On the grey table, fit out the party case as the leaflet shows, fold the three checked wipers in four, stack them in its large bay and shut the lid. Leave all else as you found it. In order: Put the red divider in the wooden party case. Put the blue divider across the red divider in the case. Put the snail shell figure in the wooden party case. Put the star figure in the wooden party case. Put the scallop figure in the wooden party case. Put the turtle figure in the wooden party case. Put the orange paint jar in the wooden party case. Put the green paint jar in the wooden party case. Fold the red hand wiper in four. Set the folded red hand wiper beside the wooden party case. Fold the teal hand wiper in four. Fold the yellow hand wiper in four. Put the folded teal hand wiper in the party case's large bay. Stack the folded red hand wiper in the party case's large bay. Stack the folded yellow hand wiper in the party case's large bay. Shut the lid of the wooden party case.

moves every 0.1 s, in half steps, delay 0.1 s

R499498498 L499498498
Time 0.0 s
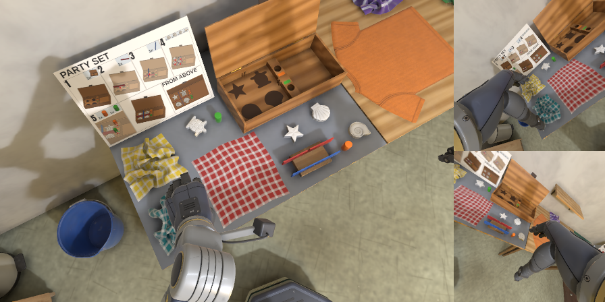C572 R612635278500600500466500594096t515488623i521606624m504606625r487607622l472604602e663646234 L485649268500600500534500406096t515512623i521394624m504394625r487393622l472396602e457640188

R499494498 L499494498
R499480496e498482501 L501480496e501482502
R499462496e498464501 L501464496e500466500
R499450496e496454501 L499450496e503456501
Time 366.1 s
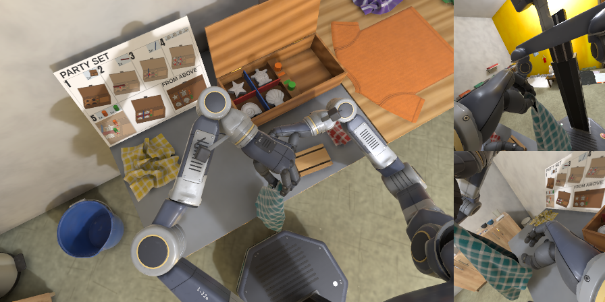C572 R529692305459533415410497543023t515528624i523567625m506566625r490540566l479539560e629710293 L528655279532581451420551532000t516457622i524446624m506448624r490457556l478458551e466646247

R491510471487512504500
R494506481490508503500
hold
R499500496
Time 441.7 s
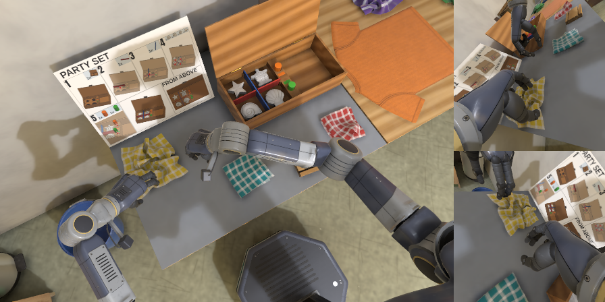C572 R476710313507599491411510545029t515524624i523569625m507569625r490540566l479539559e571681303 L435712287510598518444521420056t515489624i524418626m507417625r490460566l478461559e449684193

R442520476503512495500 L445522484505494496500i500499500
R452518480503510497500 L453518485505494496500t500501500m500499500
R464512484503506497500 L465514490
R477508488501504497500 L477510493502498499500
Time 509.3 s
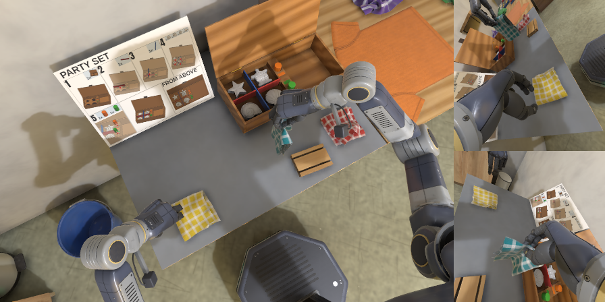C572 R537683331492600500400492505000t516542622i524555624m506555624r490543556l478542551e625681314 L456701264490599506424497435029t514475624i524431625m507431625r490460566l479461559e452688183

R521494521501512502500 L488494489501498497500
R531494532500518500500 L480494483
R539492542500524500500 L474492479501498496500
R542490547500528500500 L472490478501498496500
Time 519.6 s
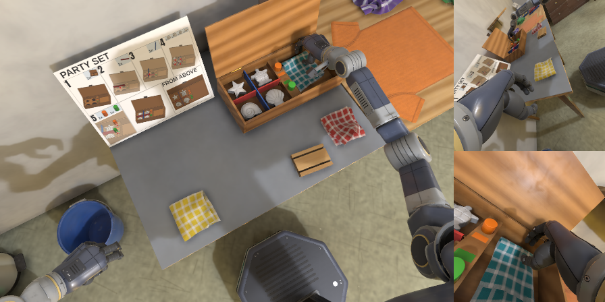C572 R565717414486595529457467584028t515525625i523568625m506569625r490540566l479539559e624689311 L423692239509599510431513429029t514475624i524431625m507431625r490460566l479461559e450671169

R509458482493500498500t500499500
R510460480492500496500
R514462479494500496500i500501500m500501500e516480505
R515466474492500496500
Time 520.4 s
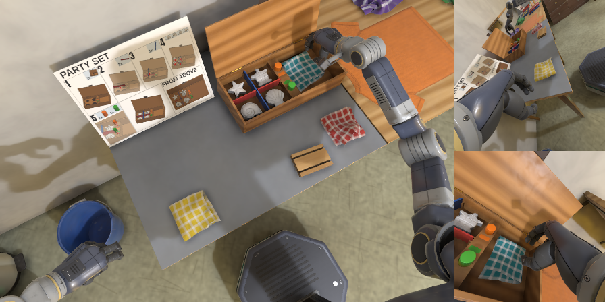C572 R570701404490598520456478587031t515524625i524570625m506570625r490540566l479539559e630683312 L423692239509599510431513429029t514475624i524431625m507431625r490460566l479461559e450671169

R514476477495502497500
R512482484496502499500
R509486489496500499500
hold
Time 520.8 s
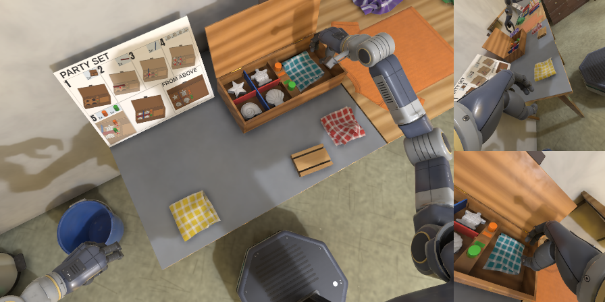C572 R573697400492598516457482588032t515523625i524571625m506570625r490540566l479539559e633681312 L423692239509599510431513429029t514475624i524431625m507431625r490460566l479461559e450671169

hold
R501500497
hold
R503498497
R507498489499500498500
R512498477497502499500
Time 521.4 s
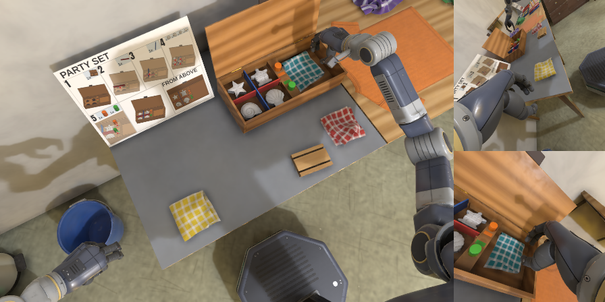C572 R573696399492599515457483588032t515523625i524571625m506570625r490540566l479539559e633681312 L423692239509599510431513428029t514475624i524431625m507431625r490460566l479461559e450671169

R520500464496502499500
R528500455495502497500e527508487
R529498453495502497500e531508484
R529498453493502498500e527508485
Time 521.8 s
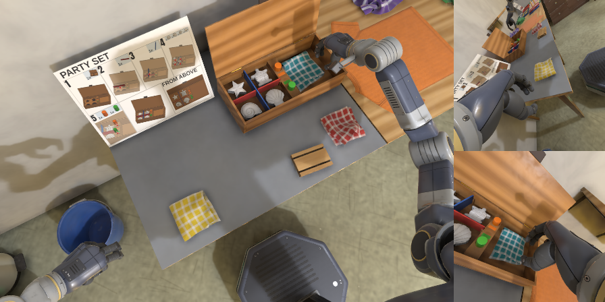C572 R577696393494599513458486589032t515523625i524571625m506570625r490540566l479539559e638683309 L423692239509599510431513429029t514475624i524431625m507431625r490460566l479461559e450671169

R529500453492502496500e524508484
R527502454492502496500e526510481
R527506454493502498500
R526512456493502498500
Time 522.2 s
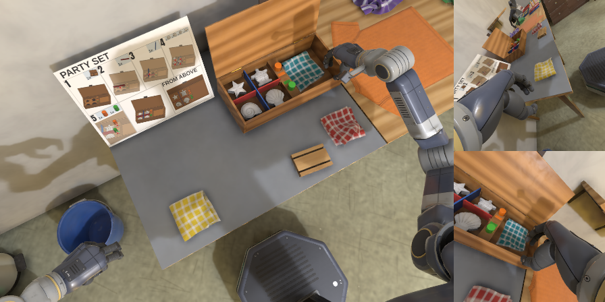C572 R583696382497600509459491591032t515523625i524571625m506570625r490540566l479539559e644685305 L423692239509599510431513429029t514475624i524431625m507431625r490460566l479461559e450671169

R525518459495502497500
R523524461495502497500
R523530461493502498500
R524532463493502498500
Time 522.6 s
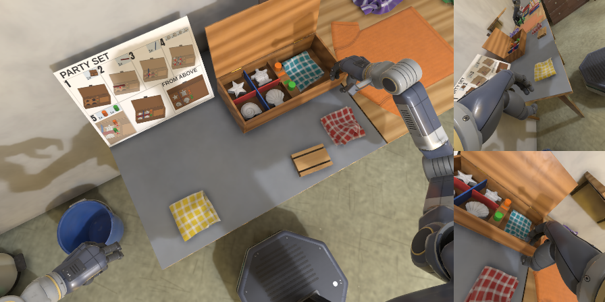C572 R588700373498600505460495592032t515523625i524571625m506570625r490540566l479539559e648690300 L423692239509599510431513429029t514475624i524431625m507431625r490460566l479461559e450671169

R521530466495502497500
R518524471497502499500
R514518477497502499500
R510512484e508502491
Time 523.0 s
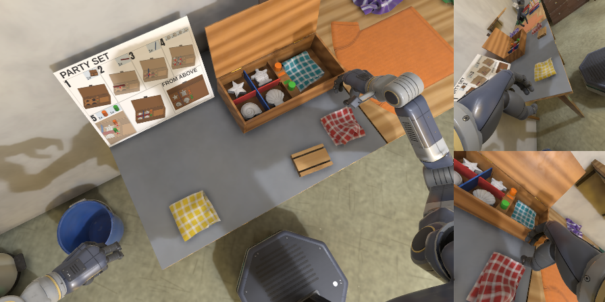C572 R592707366500600501462498592032t515523625i524571625m506570625r490540566l479539559e651696294 L423692239509599510431513429029t514475624i524431625m507431625r490460566l479461559e450671169

R506506492497500499500
hold
hold
hold
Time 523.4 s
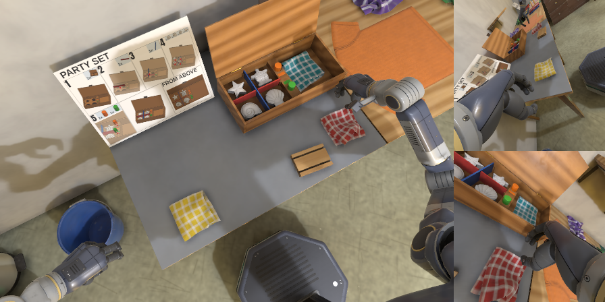C572 R594709364500600500462500593032t515523625i524571625m506570625r490540566l479539559e652696292 L423692239509599510431513428029t514475624i524431625m507431625r490460566l479461559e450671170

R504506499
R503516497
R503528497497500499500
R503534497
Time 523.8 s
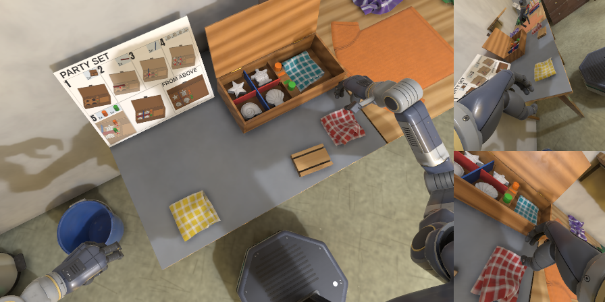C572 R594711364501600500462501593032t515523625i524571625m506570625r490540566l479539559e652697292 L423692239509599510431513429029t514475624i524431625m507431625r490460566l479461559e450671170

R503536497496498499500
R505536496
R505536496497498499500
R503536497497498499500
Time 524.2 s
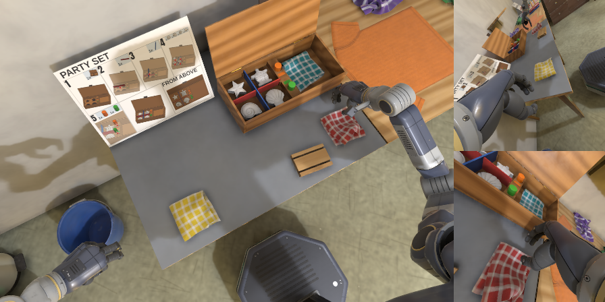C572 R594719363502600497461504592032t515523625i524571625m506570625r490540566l479539559e651701289 L423692239509599510431513429029t514475624i524431625m507431625r490460566l479461559e450671170

R503538497497500499500
R504536499
R502532499500500500500e499510490
R501528497e501506491
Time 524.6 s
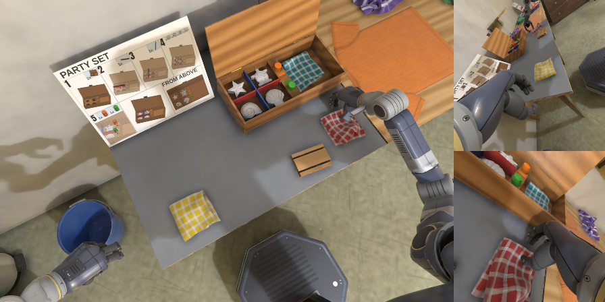C572 R595727363502600495461505592032t515523625i524571625m506570625r490540566l479539559e650704286 L423692239509599510431513429029t514475624i524431625m507431625r490460566l479461559e450671170

R501522497
R502514499
R502506499
hold
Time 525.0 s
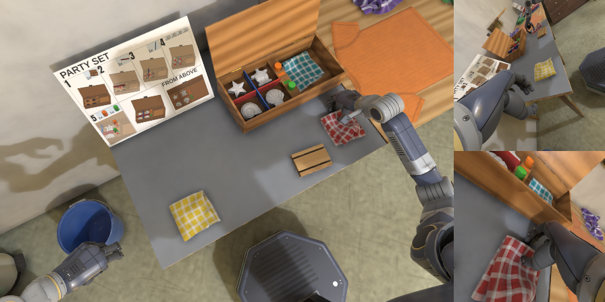C572 R595732363502600495461505592032t515523625i524571625m506570625r490540566l479539559e650706284 L423692239509599510431513428029t514475624i524431625m507431625r490460566l479461559e450671170

hold
R501500497503500501500t500501500i500498500m500499500
R503500495505500503500t500505499i500499500m500498499r500500499
R504500492t500503500i500498500m500497500
Rt500503500i500499500m500499500
